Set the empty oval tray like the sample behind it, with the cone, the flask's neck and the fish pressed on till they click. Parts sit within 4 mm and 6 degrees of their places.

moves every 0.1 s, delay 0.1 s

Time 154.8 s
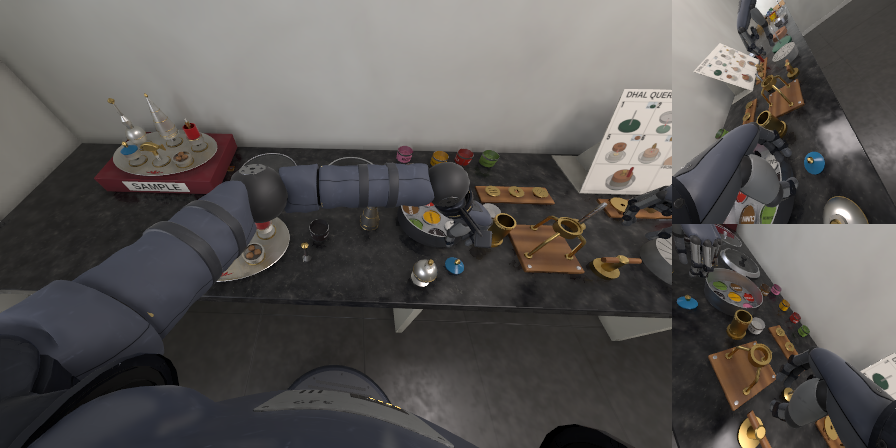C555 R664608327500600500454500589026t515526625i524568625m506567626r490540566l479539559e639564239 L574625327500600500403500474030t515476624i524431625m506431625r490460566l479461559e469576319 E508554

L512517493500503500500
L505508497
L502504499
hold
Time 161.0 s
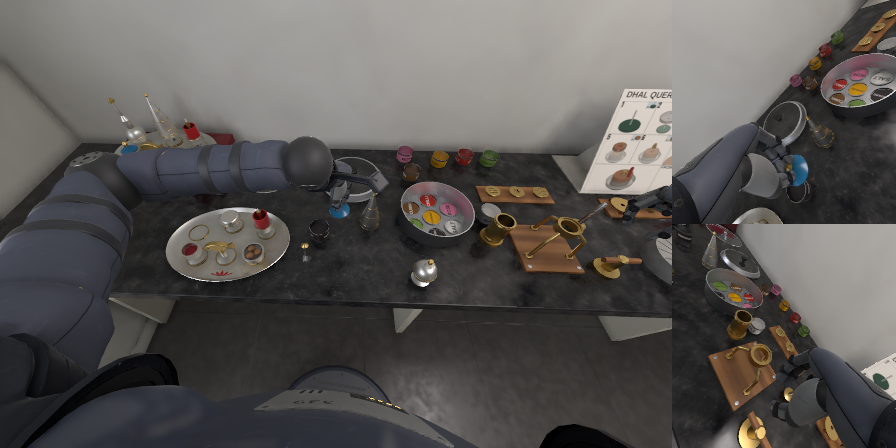C555 R664608327500600500454500589026t515526625i524568625m506567626r490540566l479539559e639564240 L500608343501600500474501403006t515466625i524443625m506447626r490458558l479459553e414569317 E508554

L450500501500482501500e467494483
L450500500500482500500e468491481
L450500498499482500500e469492479
L450500497499482501500e470493478
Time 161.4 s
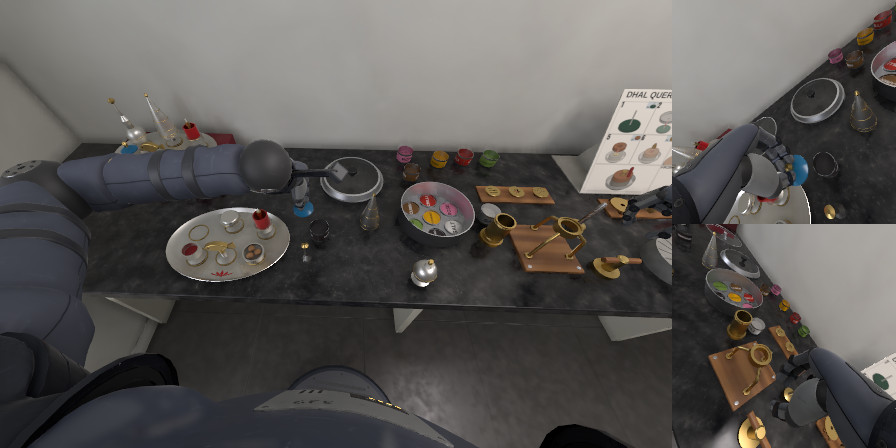C555 R664608327500600500454500589026t515526625i524568625m506567626r490540566l479539559e639564240 L478608343500600501501501400006t515466625i524443625m506447626r490458558l479459553e399566309 E508554

L450500496500481501500
L450500495500481500500
L450500494500482500500
L450500492500482501500t500492498m500502499r499499499
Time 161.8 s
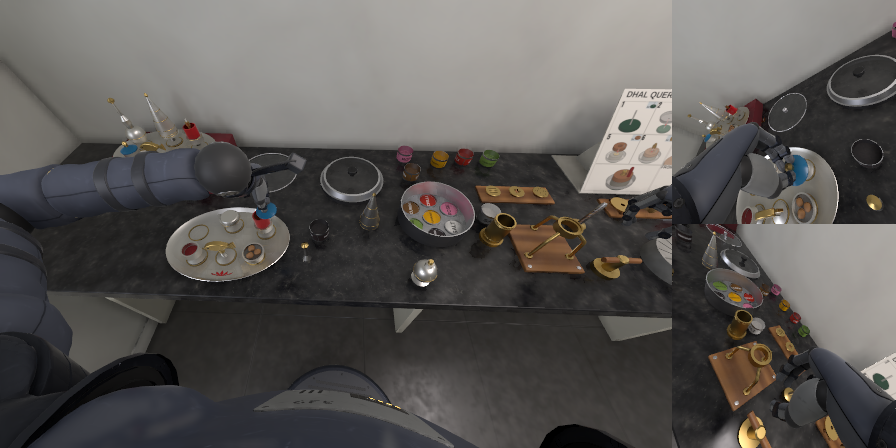C555 R664608327500600500454500589026t515526625i524568625m506567626r490540566l479539559e639564240 L456608341500600500529500404006t515466625i524443625m506447626r490458558l479459553e386564298 E508554

L450499491500482501500
L450500489499482500500
L449501489500482500500
L450502488500482500500
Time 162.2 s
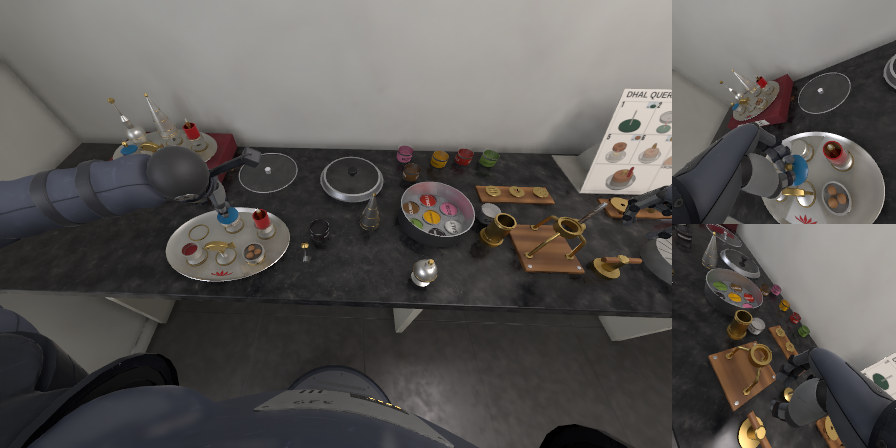C555 R664608327500600500454500589026t515526625i524568625m506567626r490540566l479539559e639564240 L435608337500600500553500415006t514465625i524443625m506446626r490458557l478459552e375560284 E508554

L452509488500482500500
L455519488500483501500
L462529490500485501500
L472537492499488500500
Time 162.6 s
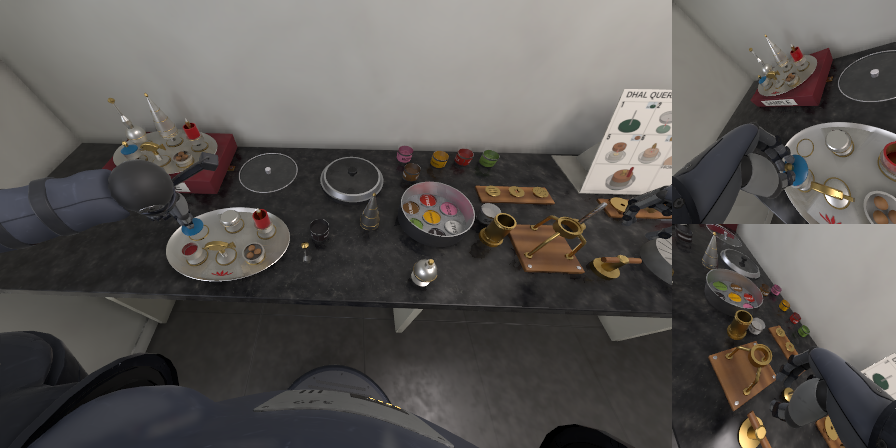C554 R664607328500600500454500589026t515526625i524568625m506567626r490540566l479539559e639564240 L415614332500600501573501432006t514465625i524443625m506446626r490458557l478459552e368556268 E508554

L481535494500491500500
L489526496500495500500
L495515498500498500500
L498506500500499500500
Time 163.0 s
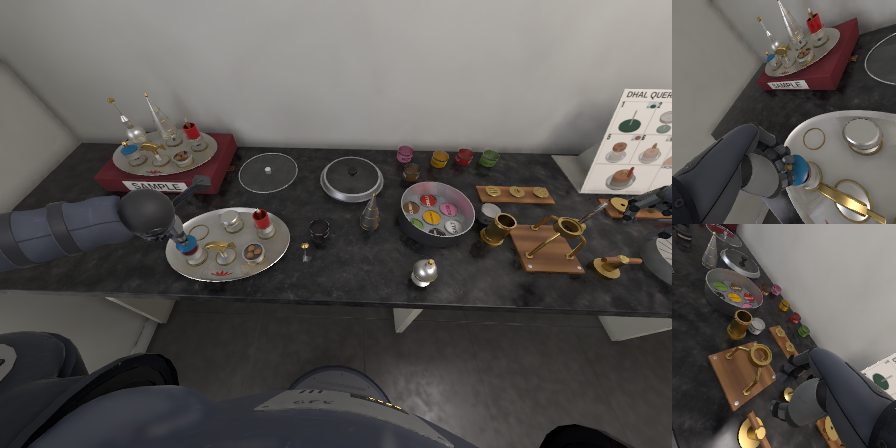C555 R664608327500600500454500589026t515526625i524568625m506567626r490540566l479539559e639564239 L407627329500600500580500441006t514465625i524443625m506446626r490458557l478459552e367557264 E508554

L500502500
hold
hold
hold
hold
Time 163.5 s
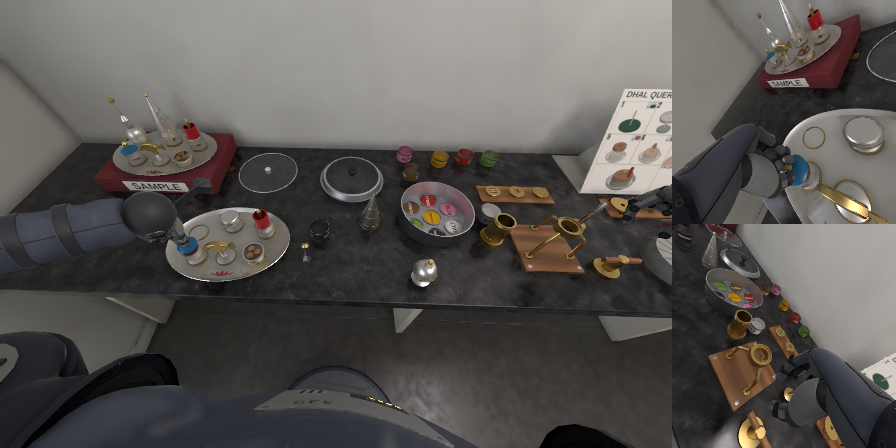C555 R664608327500600500454500589026t515526625i524568625m506567626r490540566l479539559e639564240 L407628329500600500581500441006t514465625i524443625m506446626r490458557l478459552e367557265 E508554

hold
L499501500499500499500
L498502500497500498500
L498504500497500497500
L498506500498500498500
L498507500
